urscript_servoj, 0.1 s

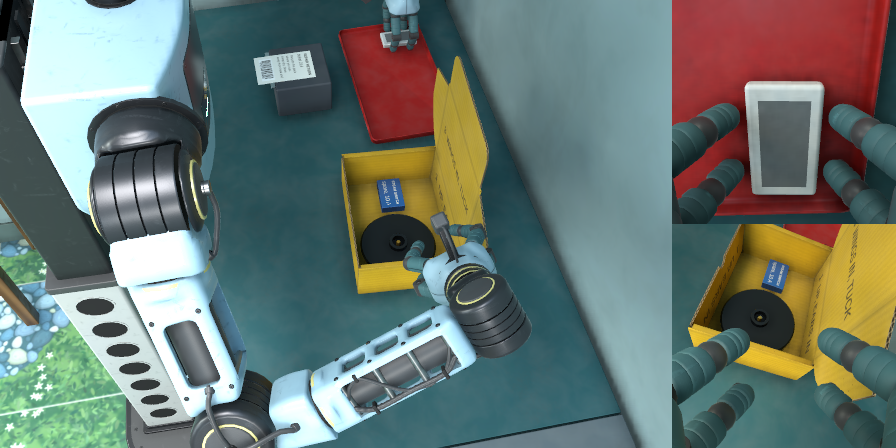R joints 5 36 4 112 88 -96 7, 409 -195 231, 4 77 -64, 95 18 26, 37, tips 19 -26 131, 19 26 131, -19 26 131, -19 -26 131. L joints 43 45 -47 44 63 -72 -99, 507 484 19, 0 0 -100, 0 100 0, 48, tips 19 32 131, 19 -32 131, -19 -32 131, -19 32 131. Torso joints 774. Base. Camera 195 -658 1022, 8 55 -83, 99 -16 -1
servoj([0.0808, 0.6236, 0.0767, 1.9624, 1.5355, -1.6840, 0.1263]) # right
rq_move(172) # right
set_thumb([0.019, -0.026, 0.131]) # right
set_index([0.019, 0.026, 0.131]) # right
set_middle([-0.019, 0.026, 0.131]) # right
set_ring([-0.019, -0.026, 0.131]) # right
servoj([0.7565, 0.7832, -0.8151, 0.7700, 1.1037, -1.2617, -1.7215]) # left
rq_move(145) # left
set_thumb([0.019, 0.032, 0.131]) # left
set_index([0.019, -0.032, 0.131]) # left
set_middle([-0.019, -0.032, 0.131]) # left
set_ring([-0.019, 0.032, 0.131]) # left
set_torso([0.774])
set_base([0.000, 0.000, 0.0000])

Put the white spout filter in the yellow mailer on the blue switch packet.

servoj([0.0834, 0.6234, 0.0749, 1.9610, 1.5350, -1.6845, 0.1276]) # right
rq_move(171) # right
set_thumb([0.019, -0.027, 0.131]) # right
set_index([0.019, 0.027, 0.131]) # right
set_middle([-0.019, 0.027, 0.131]) # right
set_ring([-0.019, -0.027, 0.131]) # right
servoj([0.7593, 0.7782, -0.8155, 0.7603, 1.1040, -1.2602, -1.7266]) # left
rq_move(160) # left
set_thumb([0.019, 0.027, 0.131]) # left
set_index([0.019, -0.027, 0.131]) # left
set_middle([-0.019, -0.027, 0.131]) # left
set_ring([-0.019, 0.027, 0.131]) # left
set_base([0.000, 0.000, -0.0001])
